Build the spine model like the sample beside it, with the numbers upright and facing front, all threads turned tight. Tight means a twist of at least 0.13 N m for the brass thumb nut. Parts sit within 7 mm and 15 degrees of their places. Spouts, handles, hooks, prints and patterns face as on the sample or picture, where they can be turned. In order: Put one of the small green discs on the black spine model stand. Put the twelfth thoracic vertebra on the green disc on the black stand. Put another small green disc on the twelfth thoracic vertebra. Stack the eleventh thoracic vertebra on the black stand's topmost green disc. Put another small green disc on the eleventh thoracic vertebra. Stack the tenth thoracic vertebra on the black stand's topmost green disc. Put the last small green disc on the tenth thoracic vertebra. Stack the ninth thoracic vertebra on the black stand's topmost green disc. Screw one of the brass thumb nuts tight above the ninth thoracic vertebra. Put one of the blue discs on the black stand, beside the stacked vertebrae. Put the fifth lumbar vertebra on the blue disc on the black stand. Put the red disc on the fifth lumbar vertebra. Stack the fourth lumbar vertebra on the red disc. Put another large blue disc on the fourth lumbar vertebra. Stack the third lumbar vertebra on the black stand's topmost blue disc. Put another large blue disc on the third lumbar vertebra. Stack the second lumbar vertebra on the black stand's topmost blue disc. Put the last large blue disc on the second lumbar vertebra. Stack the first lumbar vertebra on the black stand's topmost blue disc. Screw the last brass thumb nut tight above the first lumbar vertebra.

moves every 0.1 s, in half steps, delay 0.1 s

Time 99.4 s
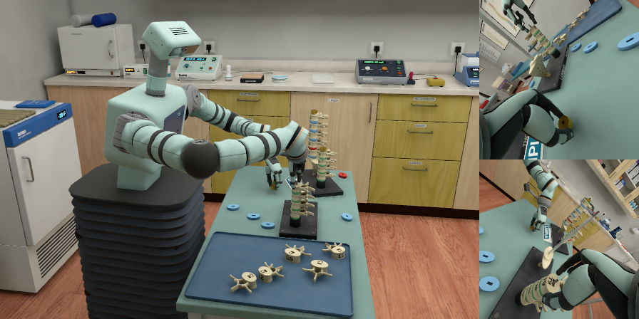C521 R542635558497600501545500589025t512513604i512565605m506537554e474590492 L531670627500600500443500582011t513478604i513446605m505463561e492635712

R443490444506510510500m500500505 L492436405500456500500i502515495m500500497e573520394
R435516425508514514500m500500505 L493440397500452500500m500500497
R441538422512520519500e432508458 L497444394500452500500
R453552426515524522500e442512469 L499446395501450498500m500500497
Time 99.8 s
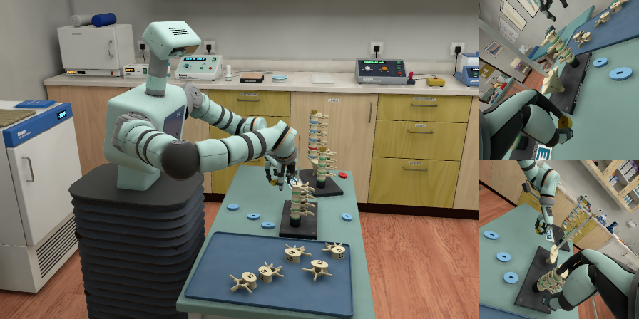C521 R529636544490599507553499585026t512513604i512565605m506537560e459590482 L530657606499600500419499559010t513477604i513446605m505463558e509637686

R460548442513524517500 L503446400501450498500
R464540458507520511500 L508442403498452499500
R472526477501514505500 L521436408498454499500m500500498e536422375
R483514490499508502500 L533432415498454499500e533388392
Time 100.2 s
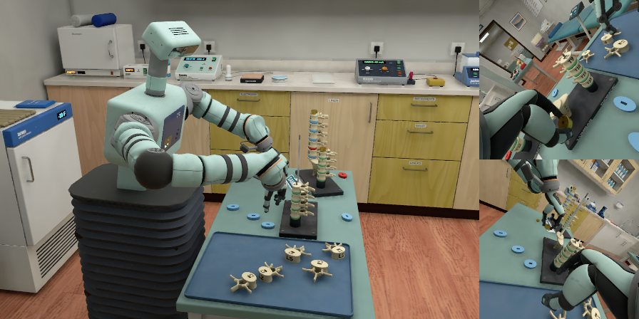C521 R521646533481597517567500575026t512513604i512565605m506537562e449592477 L532646583499600501403499525010t513477604i513446605m505463555e519625655

R490506497500504500500 L536430422498456499500e521372404
L535432428498458499500m500499498e504380410
L530448441498462499500e488410421
L523468453498470499500e478448434
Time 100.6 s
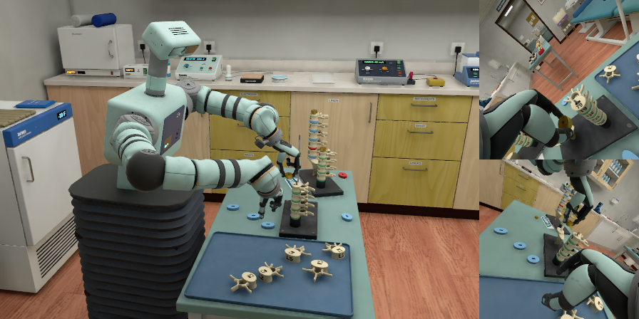C521 R519648531482597518569500573026t512513604i512565605m506537562e447592477 L540632565500600501400500493010t513477604i513446605m505463553e520599635

L514490471497482501500e482480459
L507506488496490500500e490496481
L503506499
hold
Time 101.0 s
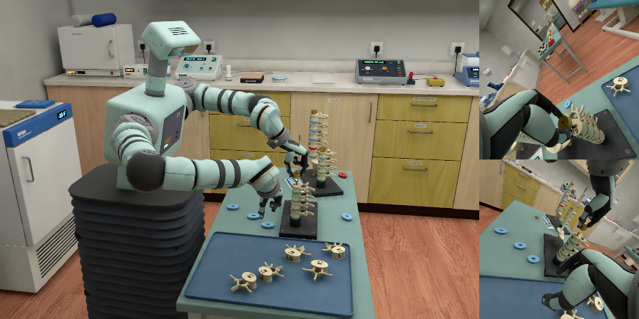C521 R519648531482597518569500573026t512513604i512565605m506537562e448591477 L543631558500600500402500480010t513477604i513446605m505462552e518596629

hold
R499496502
hold
hold
R500496504
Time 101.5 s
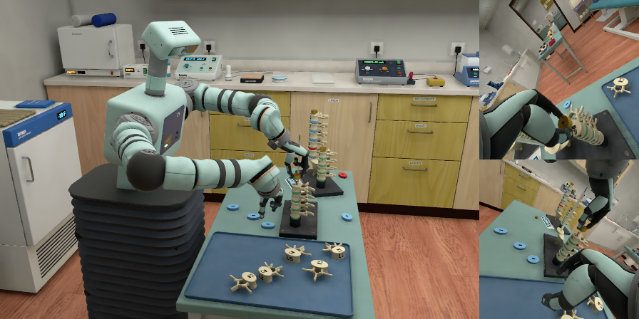C521 R520648532482597518569500573026t512513604i512565605m506537562e448592477 L543631559500600500402500480010t513477604i513446605m505462552e518596629

L497496505
hold
R498496503
L498496503
hold
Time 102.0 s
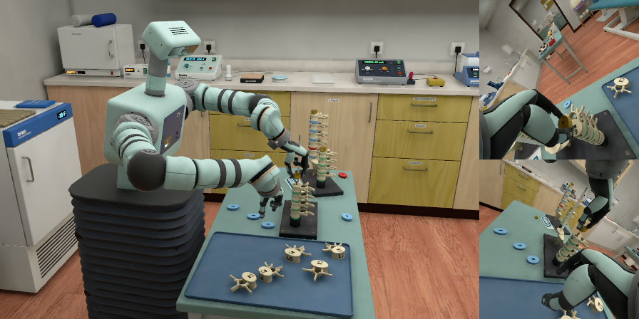C521 R520648532482597518569500573026t512513604i512565605m506537562e448592477 L543631559500600500402500480010t513477604i513446605m505462552e518596629

L498498503
L499502506
L499506506
L500506504
L498506503
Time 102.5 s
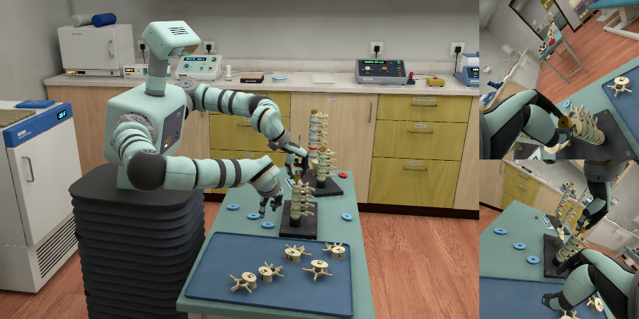C521 R520648532482597518569500573026t512513604i512565605m506537562e448592477 L543633559500600500402500480010t513477604i513446605m505462552e518597630

L496506502
L496508502
L498508503
L498504503
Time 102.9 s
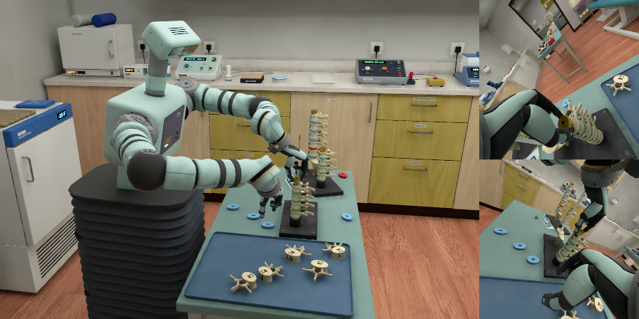C521 R520648532482597518569500573026t512513604i512565605m506537562e448592477 L543635559500600500402500480010t513477604i513446605m505462552e518598630

hold
hold
L498496503500534500500
L498496503500568500500
